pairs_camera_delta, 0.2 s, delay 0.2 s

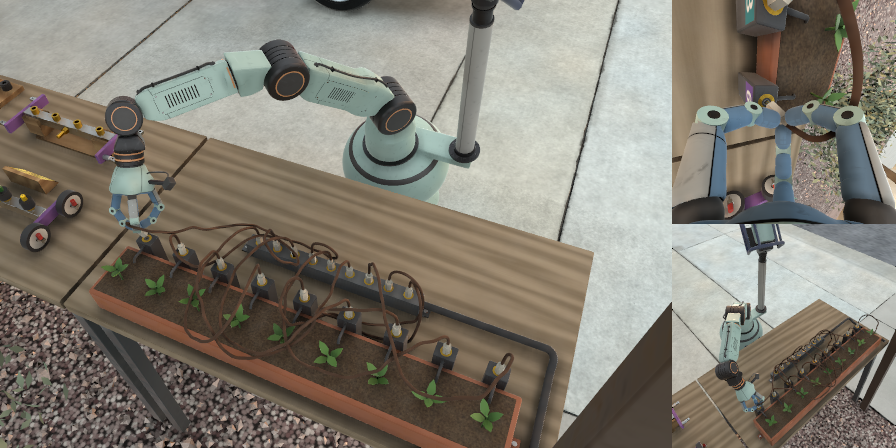R -438 13 1212, -2 94 35, -71 24 -67, 8, tips 0 -13 130, 10 4 134, -11 5 134. Base. Camera 1908, -3 -64 -77

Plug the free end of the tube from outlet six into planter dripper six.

position x=+0 y=+6 z=+7 rotation rx=+3.0 ry=-2.5 rz=+1.3 grip=-8 thumb thumb_x=+0 thumb_y=+3 thumb_z=+0 index index_x=-9 index_y=-4 index_z=-6 middle middle_x=+9 middle_y=-4 middle_z=-6 | base forward=+0 left=+0 turn_left=+0.0
